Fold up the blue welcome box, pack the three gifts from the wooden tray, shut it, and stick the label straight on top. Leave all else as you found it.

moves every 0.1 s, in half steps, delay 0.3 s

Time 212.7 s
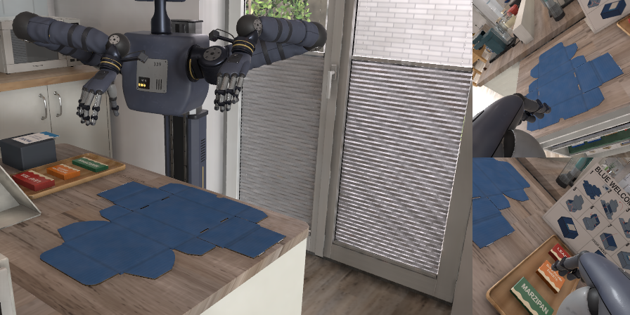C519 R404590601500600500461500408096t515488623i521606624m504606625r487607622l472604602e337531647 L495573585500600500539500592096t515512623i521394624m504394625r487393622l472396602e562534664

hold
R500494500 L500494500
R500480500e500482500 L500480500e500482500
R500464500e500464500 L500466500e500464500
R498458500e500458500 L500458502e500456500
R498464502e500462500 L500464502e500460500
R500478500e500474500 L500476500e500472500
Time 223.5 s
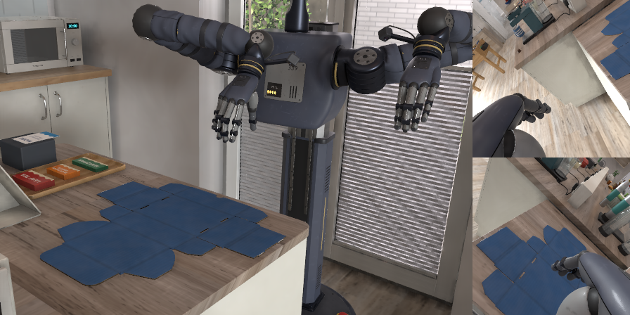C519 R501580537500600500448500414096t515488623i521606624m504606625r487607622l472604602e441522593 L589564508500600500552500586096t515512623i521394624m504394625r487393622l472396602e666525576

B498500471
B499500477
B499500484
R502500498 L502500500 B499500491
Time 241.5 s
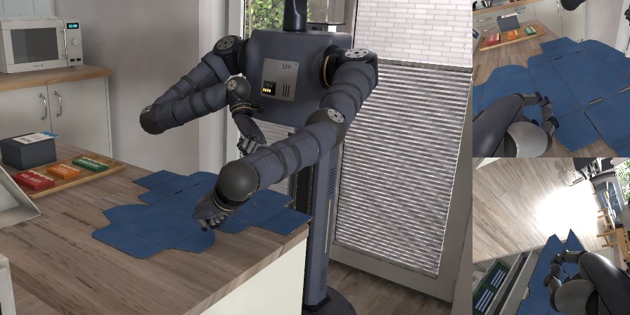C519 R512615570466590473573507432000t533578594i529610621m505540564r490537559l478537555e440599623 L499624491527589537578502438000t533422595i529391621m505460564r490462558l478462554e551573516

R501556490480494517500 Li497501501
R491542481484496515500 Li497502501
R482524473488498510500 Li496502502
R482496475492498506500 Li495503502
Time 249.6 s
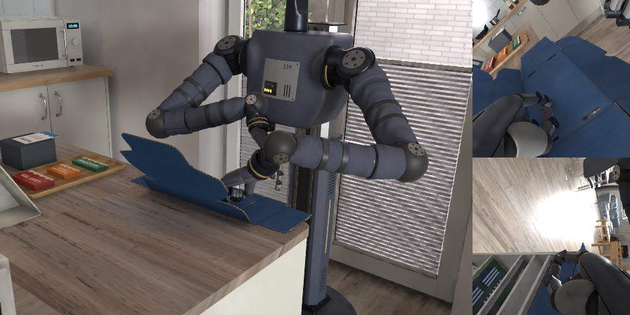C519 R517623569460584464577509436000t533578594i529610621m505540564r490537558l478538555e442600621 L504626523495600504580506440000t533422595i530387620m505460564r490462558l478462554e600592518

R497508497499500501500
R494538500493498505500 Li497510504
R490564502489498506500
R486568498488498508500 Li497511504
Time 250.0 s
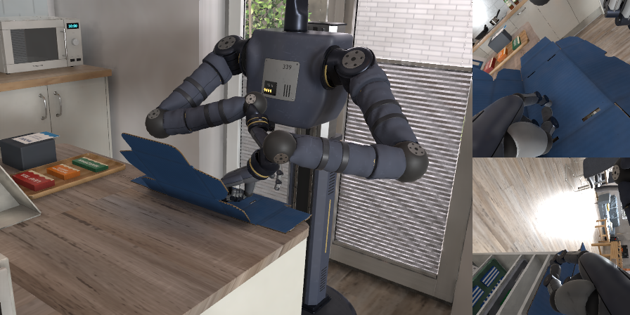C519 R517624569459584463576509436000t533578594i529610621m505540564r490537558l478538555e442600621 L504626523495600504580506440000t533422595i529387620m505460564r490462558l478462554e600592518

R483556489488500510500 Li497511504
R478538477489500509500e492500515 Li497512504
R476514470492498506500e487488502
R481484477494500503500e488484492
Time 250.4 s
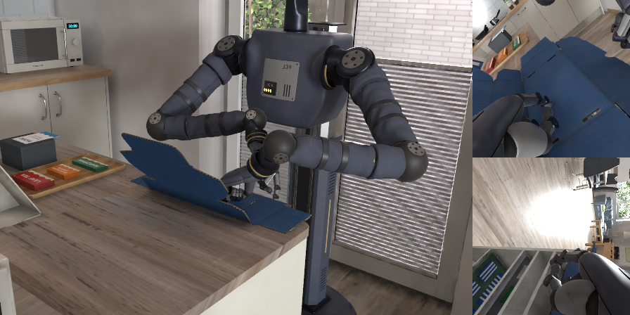C519 R514636569454577456576509436000t533578594i529610621m505540564r490537558l478538555e441604629 L504626523495600504580506440000t533422595i529388621m505460564r490462558l478462554e600592518

R490460491497500500500 Li497513504
R499444501
R499438504 Li497513504
R490432502 Li497513504
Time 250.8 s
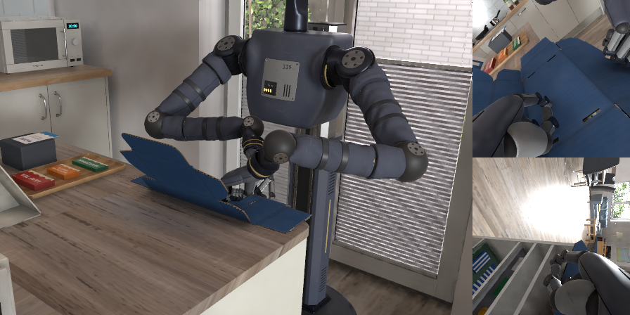C519 R511634565452574452577508436000t533578594i529610621m505540564r490537558l478538555e439601628 L504626523495600504580506440000t533422595i529388621m505460564r490462558l478462554e600592518

R479432500497502497500 Li497514504
R473454497491502486500i498499501
R470480494485500475500i497499501
R470492491480500468500 Li497515504
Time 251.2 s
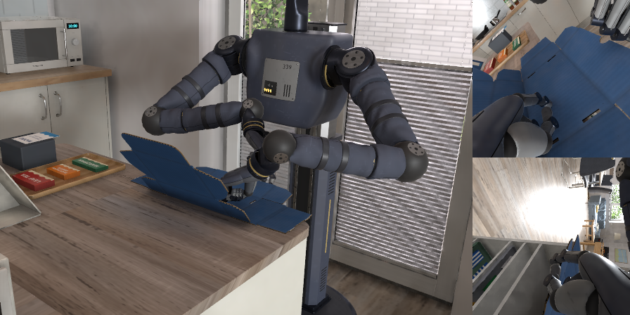C519 R510620566453573451577507436000t533578594i530611621m505540564r490537558l478538555e438597624 L504626523495600504580506440000t533422595i529388621m505460564r490462558l478462554e600592518

R466494490479502470500i496498501e465494592
R453490487485502478500 Li497515504
R443488483489502485500i496498501
R437490480497504486500i495497501 Li497516505
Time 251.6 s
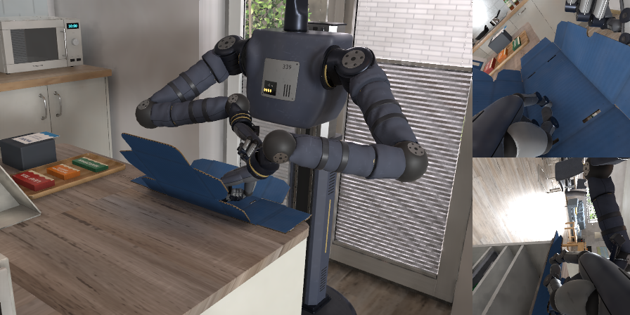C519 R505617564467575442576484437000t533578594i531612621m505540564r490537558l478538555e430595641 L504626523495600504580506440000t533422595i529389621m505460564r490462558l478462554e600592518

R438496479504508484500
R448504477507514477500
R458514475510516471500i495495502
R460526466508512480500 Li498516505
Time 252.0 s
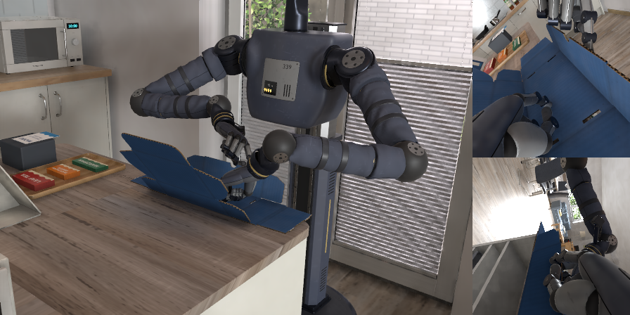C519 R494614562474576440573474436000t533578594i530612621m505540564r490537558l478538555e423588652 L504626523495600504580506440000t533422595i528389621m505460564r490462558l478462554e600592518

R463526466505504491500
R474504498510490501500i497495502
R484482532516478506500i498495501
R489478547517472508500 Li497517505
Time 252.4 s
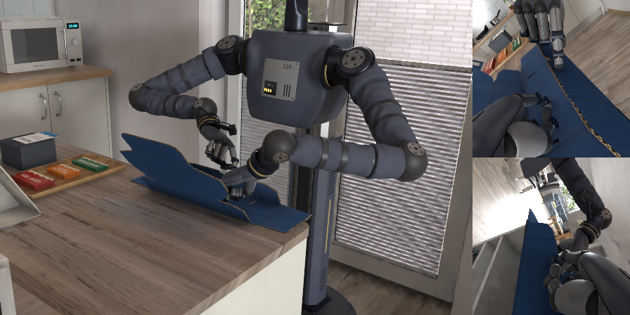C519 R487617556482582446565468431000t533578594i527611621m505540564r490537558l478538555e422586654 L504626523495600504580506440000t533422595i529389621m505460564r490462558l478462554e600592518

R487484550516468506500
R482492549514466505500i500498501e479406532
R477498546513466504500i501498501
R474502544511468502500i501499500
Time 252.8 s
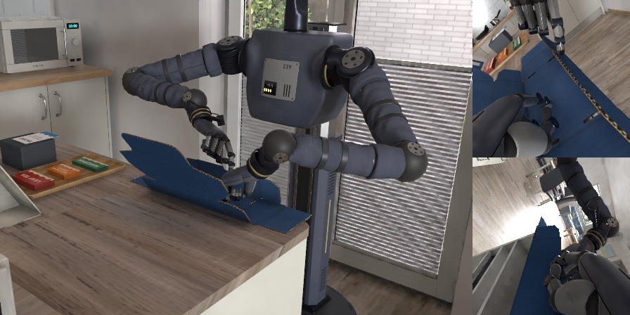C519 R485613566488586451579479442000t533578594i526607622m505540564r490537558l478538555e416569659 L504626523495600504580506440000t533422595i529390621m505460564r490462558l478462554e600592518

R468506541510470501500i502503499 Li497517504
R454514542507478501500i502505499
R437524543506486500500
R424532542
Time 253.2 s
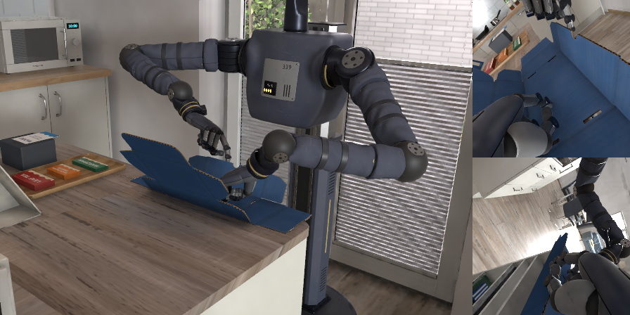C519 R481613576496590456591485462000t533578594i527606622m505540564r490537558l478538555e414553666 L504626523495600504580507440000t533422595i529390621m505460564r490462558l478462554e600592518

R418534539
R422530529
R433520512
R444502484e498496496
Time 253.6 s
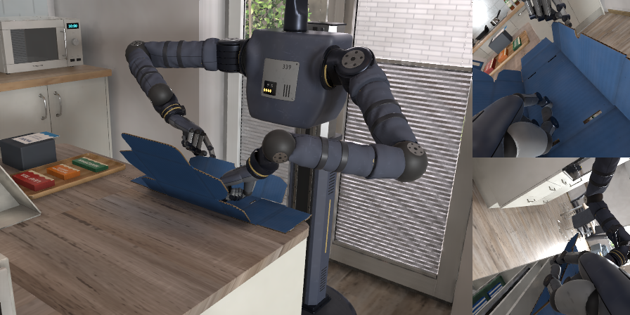C519 R466618586499590457593486467000t533578594i528610622m505540564r490537558l478538555e417555682 L504626523495600504580507440000t533422595i529390621m505460564r490462558l478462554e600592518

R456484460e490490469
R473474443i500501499
R491474435
R511478434i499500499
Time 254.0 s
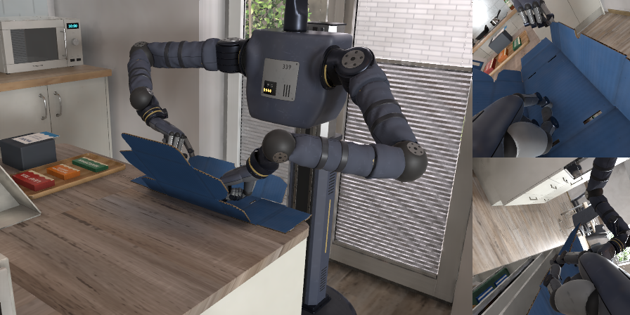C519 R454619584499590457593486467000t533578594i529610622m505540564r490537558l478538555e417555683 L504626523495600504580506440000t533422595i529390621m505460564r490462558l478462554e600592518

R528486439i499501500
R546494450i499501500e492490441
R556504462i499501500e493486448
R563516479i499502499
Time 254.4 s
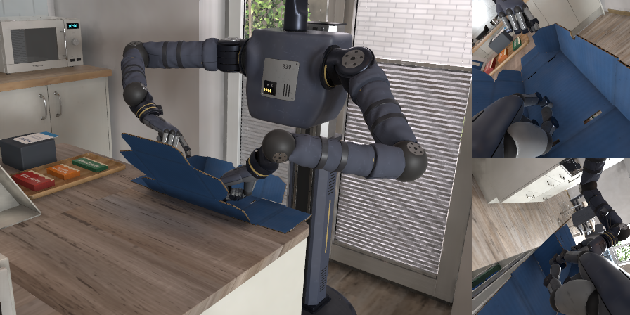C519 R456614571499591458593486467000t533578594i529609621m505540564r490537558l478538555e415554670 L504626523495600504580506440000t533422595i529390621m505460564r490462558l478462554e600592518

R558520493
R534514498
Li496517505
Ri501501500
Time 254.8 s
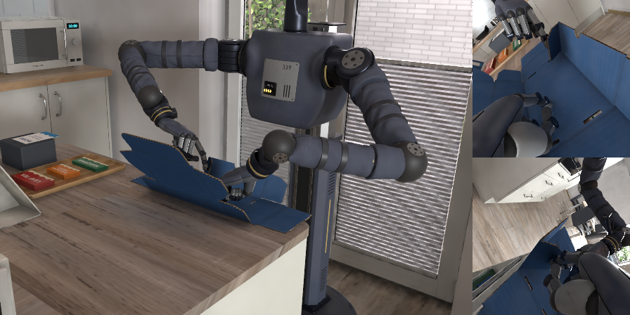C519 R469616566499591458593486467000t533578594i528609621m505540564r490537558l478538555e414552660 L504626523495600504580507440000t533422595i529390621m505460564r490462558l478462554e600592518

hold
hold
hold
R498504496
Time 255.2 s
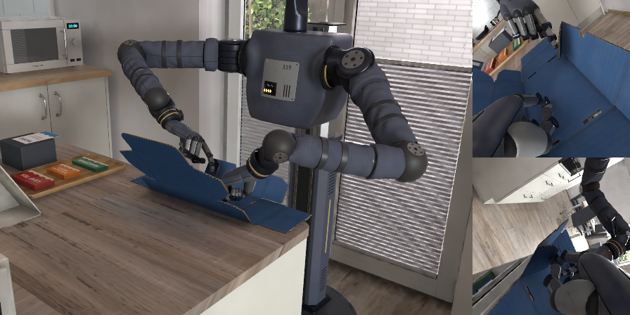C519 R470616566499591458593486467000t533578594i528610621m505540564r490537558l478538555e414552660 L504626523495600504580507440000t533422595i529390621m505460564r490462558l478462554e600592518

R498506496
hold
Ri501500500
hold
Li497517504
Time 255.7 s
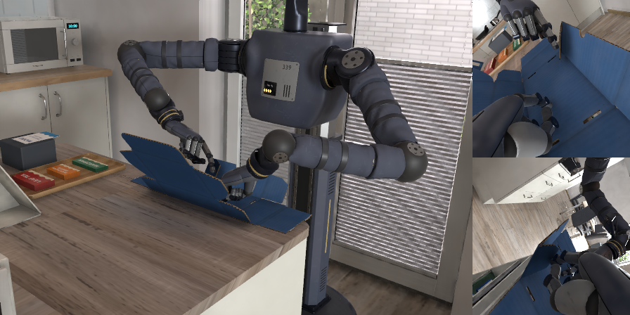C519 R470617566499591458593486467000t533578594i529611621m505540564r490537558l478538555e414552659 L504626523495600504580507440000t533422595i528390621m505460564r490462558l478462554e600592518

R471494496508500497500
R432480492519500488500
R416480494525504479500
R428490502523512478500
R442502510523518481500e500498508 Li497517505
R450508514522520482500i499499500
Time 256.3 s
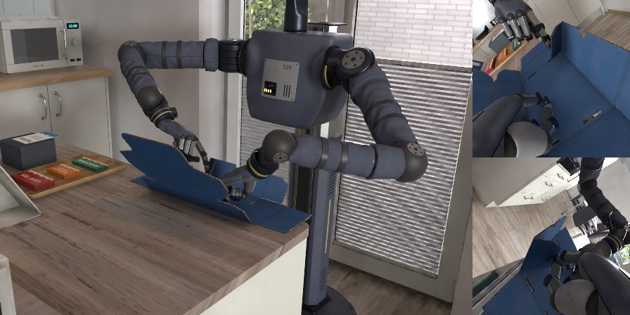C519 R461614566504594466592483465000t533578594i529610621m505540564r490537558l478538555e414554661 L504626523495600504580506440000t533422595i529390621m505460564r490462558l478462554e600592518

R452512514522522482500
R454512512522524482500
R458512508522522482500
R466514502523520483500
